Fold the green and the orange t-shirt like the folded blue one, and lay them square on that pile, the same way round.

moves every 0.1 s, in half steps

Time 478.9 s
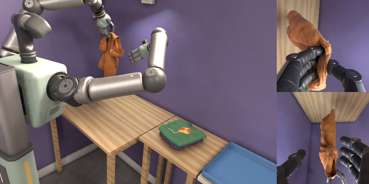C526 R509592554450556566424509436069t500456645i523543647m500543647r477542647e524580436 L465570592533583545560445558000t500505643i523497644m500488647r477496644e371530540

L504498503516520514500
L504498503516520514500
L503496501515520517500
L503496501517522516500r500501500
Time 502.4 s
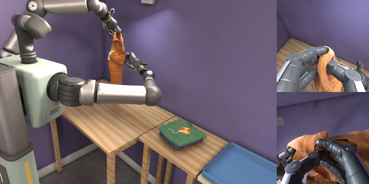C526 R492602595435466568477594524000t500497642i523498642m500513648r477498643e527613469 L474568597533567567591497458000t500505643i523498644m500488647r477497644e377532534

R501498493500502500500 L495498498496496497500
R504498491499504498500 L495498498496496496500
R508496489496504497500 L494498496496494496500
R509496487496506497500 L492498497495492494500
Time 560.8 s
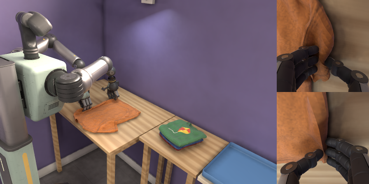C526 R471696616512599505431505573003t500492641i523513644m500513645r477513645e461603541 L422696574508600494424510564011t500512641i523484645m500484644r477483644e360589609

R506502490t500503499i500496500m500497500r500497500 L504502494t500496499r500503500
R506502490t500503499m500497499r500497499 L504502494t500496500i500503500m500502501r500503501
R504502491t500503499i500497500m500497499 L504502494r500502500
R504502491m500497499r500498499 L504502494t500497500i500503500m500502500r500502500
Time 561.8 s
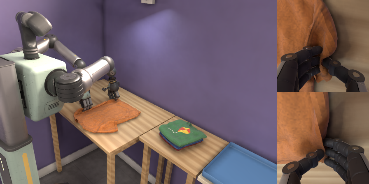C526 R472697615513599505431505573000t500494641i523508644m500512645r477508644e464603540 L423696573508600494424510564001t500508641i523490644m500489644r477490644e361589608

Ri500498500r500499500 Li500502500m500503500
Rt500504499r500499500 Lt500495498r500502500
R501502493t500505498m500494498r500499500
Rr500499500 Lm500503500r500502500
Ri500499500r500499500 Lt500494498i500501500
Rt500505498m500493498r500499500
Lm500504500
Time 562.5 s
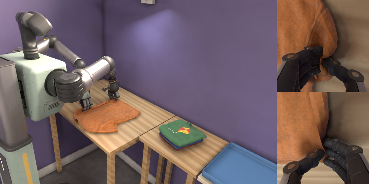C526 R472697614513599505431505573000t500495642i523506644m500512646r477507644e465602540 L423696573508600494424510564001t500508642i523492645m500489645r477492645e361589608

L501504497i500502500r500502500
Rr500499500
Rt500506498i500499501 Lt500493497
Lm500505499
hold
R502500495i500498500m500492498r500499500 L500500496501502502500
R502496495t500506497 L500496496
R502492495501500502500e504490500 L500488496501504502500
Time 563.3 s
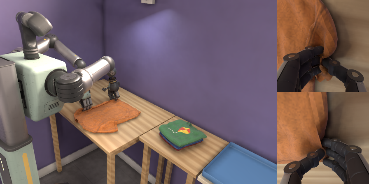C526 R472696614512599505431505573000t500495642i523505644m500512647r477505644e465602540 L423696573507600494425509565001t500507642i523493645m500489646r477493645e362589608

R502486495t500507497m500491497r500499500 L499480494501506502500r500501500
R504480494503500501500t500503499i500501501m500493498r500501501 L498472492503508501500i500501499
R501480493t500500501i500502501m500495498r500503501 L499468494503508501500t500494498r500501500e505476493
R502482495503500501500t500501500m500494498r500502501 L501470493504508503500m500507498e509472491
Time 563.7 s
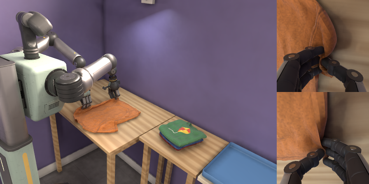C526 R473693614512599506431504573000t500494643i523506645m500512647r477506645e468598539 L423690572506600495428507569000t500506642i523494644m500488646r477494645e362585607

R503482496 L501472493504510503500i500501500
R503484496502500504500 L501474493502510504500t500493497r500501499
R502488495 L501476493501510502500
R503492492 L502482490503512501500i500501500r500501500
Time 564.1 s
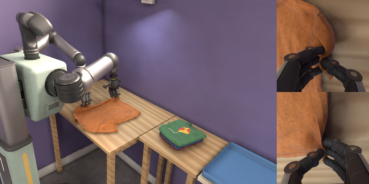C526 R473690614510599507431502573000t500494643i523507645m500512647r477507645e470596538 L423685570504600497434505575000t500506642i523495644m500488647r477495644e363580605

R504492494 L504484489503514501500m500508497
R505492493 L505484488501516502500
R506492490501500502500 L506486486501518502500i500501500r500501500
R507494487 L507486483504522503500
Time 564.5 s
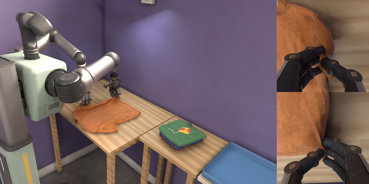C526 R474689612509599507431501573000t500494643i523507645m500512647r477507646e472595537 L424682568502600498444503583000t500506642i523495644m500488647r477495644e366578604

R510494488501500502500 L509484482504522503500
R509494487 L509486482503522501500t500493497m500509497
R510494488 L509488482501522502500
R508496489 L507490483501522502500
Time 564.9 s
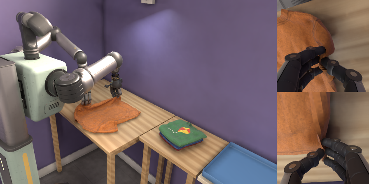C526 R477688611509599508431501572000t500494643i523507645m500512647r477507646e476594535 L426679565501600499459501591000t500505642i523496644m500488647r477496644e370575601

R508496489501500502500 L508490485501520502500i500501500r500501500e518486487
R508496489 L508490485503518501500
R506496490 L507492487502516499500
R503496492498500501500 L504494489500510500500t500493497
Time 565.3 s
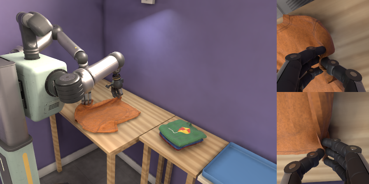C526 R478687609508599508431500573000t500494643i523507645m500512647r477507646e479593533 L428678562500600500471500596000t500505642i523496644m500487647r477496644e373572599

L501496493500506500500
Lm500510497
Li500501500
hold
R501498497 Lt500492497r500501500
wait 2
Lt500492496i500501500m500511497r500501500
hold
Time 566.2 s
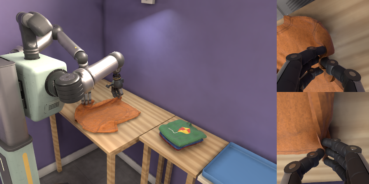C526 R479687609508599507431500573000t500494643i523507645m500512647r477507646e478593533 L428678562500600500473500596000t500505643i523497645m500487648r477497644e374572599

L501500497500502500500t500492496i500502500m500512496
R500500496 Lr500501500
R502500495 L502502495500504500500t500491496
R502502495 L503504492500508500500
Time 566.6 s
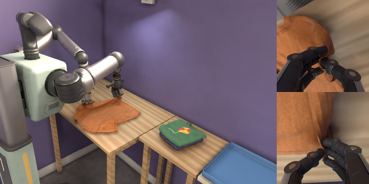C526 R479687609508599507431500573000t500494643i523507645m500512647r477507646e479593533 L429678561500600500475500597000t500505643i523498645m500487648r477498644e374572598

R503502492 L506506490500510500500m500512496
R504502491 L506508490500512500500i500501499r500501499
R504504491 L507510487501514502500
R503504492 L508512485500514500500m500513495
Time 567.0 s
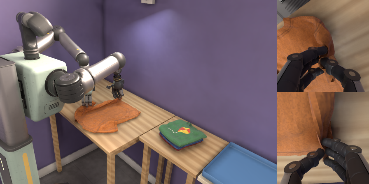C526 R480689607508599507431500573000t500494643i523507645m500512647r477507646e480594532 L430680559500600500485500599000t500504643i523499644m500487648r477499644e377573597

R504504491 L508512485500514500500
R506504490 L509512487502516499500
R506506490499500503500 L509512487502516499500
R506506490 L508512485500516500500
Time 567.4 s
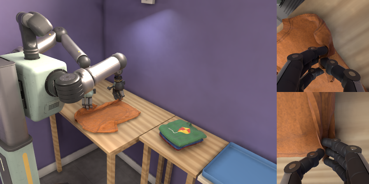C526 R481690606507600507431500573000t500494643i523507645m500512647r477507646e482594531 L432683557500600501496499600000t500504643i523499644m500487648r477499643e381575596

R504504491 L508512485500516500500
R504504491 L509512487500516500500
R504504491 L507510487500514500500
R504504491 L507508487500512500500
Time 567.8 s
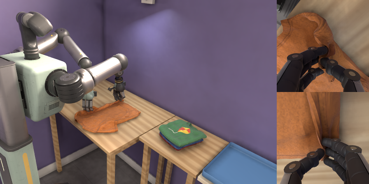C526 R483691604506600507431500572000t500494643i523507645m500512647r477507646e484595530 L434686554500600500507500600000t500504643i523499644m500487648r477499643e385576594

R504502494 L506506490500512500500
R502500495 L504506491500510500500
R500500496 L502504495499506498500
R500500496 L502502495499504498500
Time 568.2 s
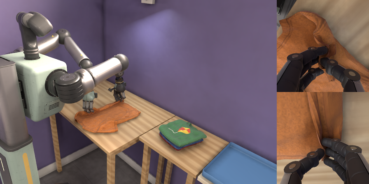C526 R483692604507600507431500573000t500494643i523507645m500512647r477507646e485595530 L436687553500600500514500599000t500504643i523499644m500487648r477499643e387577593

hold
hold
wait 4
R496498497
hold
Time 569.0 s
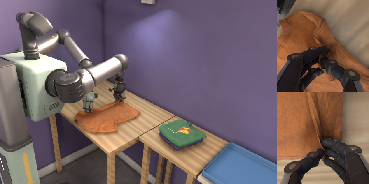C526 R483692604507600507431500572000t500494643i523507645m500512647r477507646e485595529 L436687552500600500514500599000t500504643i523499644m500487648r477499643e387577593

hold
hold
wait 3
R501498497 L499500498
R502498495498500501500 L501502497
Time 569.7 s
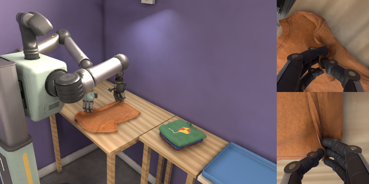C526 R483692603506600506431500572000t500494643i523507645m500512647r477507646e485595529 L436688552500600500514500599000t500504643i523499644m500487648r477499643e387578593

R504500494 L504502498
R503500492 L504504498501498502500
R504500491 L505504497
R506500490 L506506495502496499500
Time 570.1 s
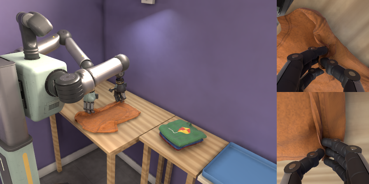C526 R484692602506600506431500572000t500494643i523507645m500512647r477507646e486595529 L437689552499600500513500599000t500504643i523499644m500487648r477499643e389578592

R508502489498500501500 L506506495e509502496
R508502489 L507506496500498500500e509502496
R507502487499500503500 L510506497500496500500e509506496
R509502487 L509508496500496500500
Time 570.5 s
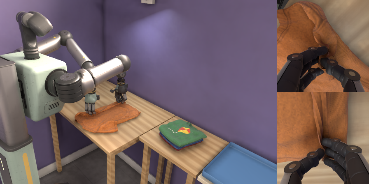C526 R486693600505600505431500572000t500494643i523507645m500512647r477507646e488595528 L439691552500600500510500599000t500504643i523499644m500487648r477499643e391579591

R508502489498500501500 L506508495
R506500490 L507506496500498500500
R504502491 L505504497499496498500
R504500491 L503504496
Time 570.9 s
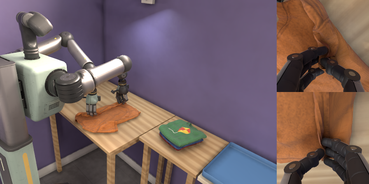C526 R488694598504600504431500572000t500494643i523507645m500512647r477507646e489596526 L441692551500600500508500600000t500504643i523499644m500487648r477499643e392581591

R503500492 L503502496
L502502499
R499498498498500501500
L499498498
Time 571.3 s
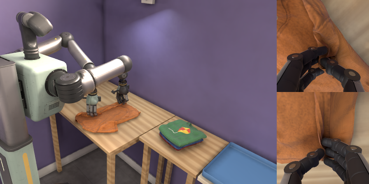C526 R489694598504600503431500572000t500494643i523507645m500512647r477507646e490596526 L441693551500600500508500600000t500504643i523499644m500487648r477499643e393581591

R499500498500500500500 L499498498
hold
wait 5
Rt500501499 Lt500493497i500499501m500512496r500499501
Rt500498501i500501501m500496499r500501501 Lt500499499i500496502m500508497r500496502
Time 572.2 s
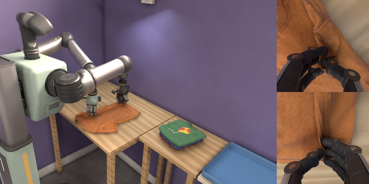C526 R489694598504600503431500572000t500494643i523507645m500512647r477507646e490596526 L442693551500600500508500600000t500504643i523499644m500487648r477499644e393581590

Rt500495501i500503501m500498499r500503501 Lt500506501i500492503m500504498r500492503
Rt500494502i500503501m500499500 Lt500508501i500491502m500502498r500491502
Rt500494502m500499500 Lt500508501m500502498
Rt500497501 Lt500507501m500501499
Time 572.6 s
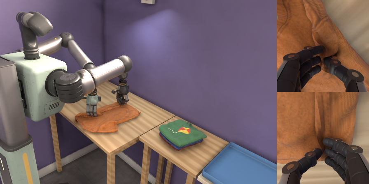C526 R489694598504600503431500572004t500489645i523510646m500511647r477510647e490596526 L442693551500600500508500600005t500511644i523490646m500489646r477490646e393581590

Lt500503501
Lt500501500
R498498496t500497500i500503500m500502500r500503500 L498500496t500502500i500497500m500497500r500497500
R500498496
Rt500497500i500503500m500503500r500503500 L497500495t500503500i500496500m500496500r500496500
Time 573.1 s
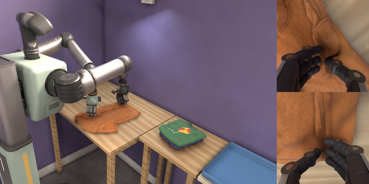C526 R489694597504600503431500572007t500487645i523511646m500511647r477512646e490596526 L442693550500600500508500600009t500514645i523488646m500488646r477488646e393582590

R502498495t500497500i500504500m500504500r500503500 L496500493t500504500i500496500m500496500r500496500
R502498495t500497500 L498500492
R502498495t500496500i500504500m500504500r500504500 L498500492t500505500i500495500m500495500r500495500
R504498494t500497500r500503500 L498500492t500503500i500497500m500497500r500497500
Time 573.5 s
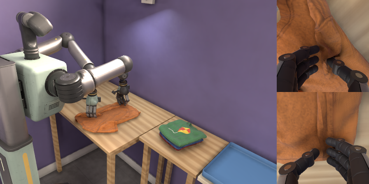C526 R490694597504600503431500572014t500483645i523515646m500515647r477515647e491596525 L441693549500600500508500600017t500518645i523484646m500484646r477483646e394582590

R504498494t500495500i500505500m500505500r500505500 L497500490t500506500i500494500m500494500r500495500
R502498495t500497500i500502500m500502500r500502500 L497500490t500503500i500497500m500497500r500498500
R501498493t500495500i500505500m500505500r500505500 L497500490t500506500i500495500m500495500r500495500
R503498492 L497500490t500505500i500495500m500495500r500495500
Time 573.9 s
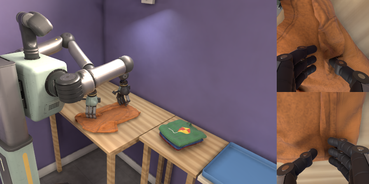C526 R491694596504600504431500572022t500479645i523519646m500519647r477519647e492595524 L441693547500600500508500600026t500522645i523479647m500479646r477479646e395582589

R504498494 L497498490i500496500
R504498494t500498500r500502500 L496498488m500498500
R504498491i500501500m500501500 L497498486t500502500m500499500
R504496491 L496498484i500499500r500499500
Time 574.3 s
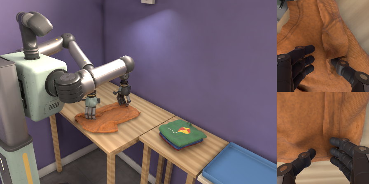C526 R492694595504600504431500572028t500477645i523522647m500522647r477522647e493595523 L441693545500600500508500600034t500526645i523475647m500475646r477475646e396582588

R504496491 L497496486
R504496491t500499500i500501500m500501500r500501500 L498496487t500501500i500499500m500499500r500499500
R504496491 L499496489
R504492491 L497494490
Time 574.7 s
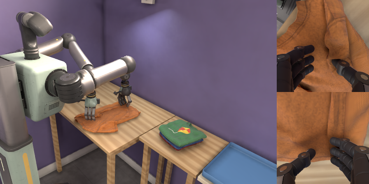C526 R493694593504600504431500572029t500476645i523523647m500523647r477523647e495595522 L441693543500600500508500600035t500527645i523474647m500475646r477474646e397582587

R506488490500498500500e501488497 L497488495
R505482488 L498482496
R503474487500496500500 L498474496
R503466487500494500500 L498466496
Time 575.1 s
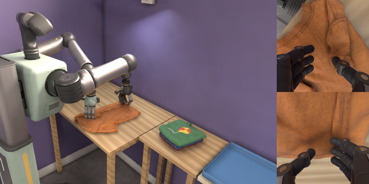C526 R495690591504600504430500571030t500476645i523523647m500523647r477523647e497591519 L441689542500600500508500600036t500528645i523474647m500474646r477474646e396580587

R504460485500494500500 L498460496e491470496
R503456483500494500500 L498456496
R503452483499492498500 L498452496
R502450486499490498500 L496452497
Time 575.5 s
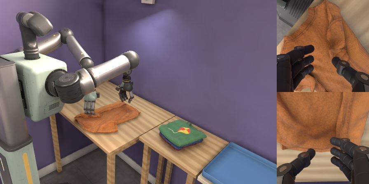C526 R496681588504600504426500567030t500476645i523523647m500523647r477523647e499585515 L441680541500600500508500600036t500528645i523474647m500474646r477474646e394574586

R502452486498492501500 L496452497
R502452486498492501500 L499452498
R502456486500492500500 L501456497500498500500
R501460488499494498500 L499460498
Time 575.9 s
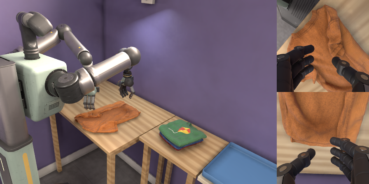C526 R497671585504600504422500562030t500476645i523523647m500523647r477523647e500579511 L441670541500600500508500600036t500528645i523474647m500474646r477474646e391568586

R500464491499496498500 L496466497
R498472492498494501500 L497472499
R499480494 L497480499
R498490496 L497490499
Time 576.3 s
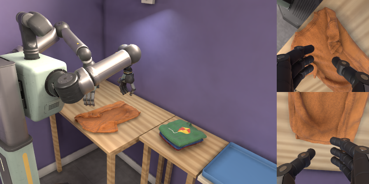C526 R497665583503600504420501559030t500476645i523523647m500523647r477523647e501576510 L441664540500600500507500600036t500528645i523474647m500474646r477474646e389565586

hold
R497498499
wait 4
L497498499
hold
hold
B500500496
